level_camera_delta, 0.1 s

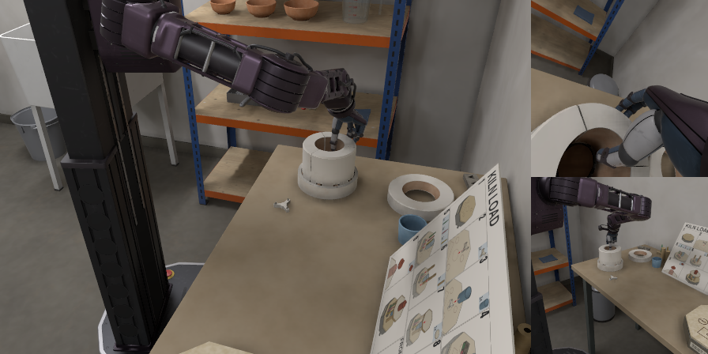R 180 613 1056, -11 99 -8, 70 13 70, 55, tips 15 8 105, 20 75 106, 4 76 105, -8 33 56, -17 33 50. Base. Camera 712, -1 56 83, 100 2 0

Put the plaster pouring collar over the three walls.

R500500500500500500502t499496500i500498499m501498500r500500500l500500500 B500500500
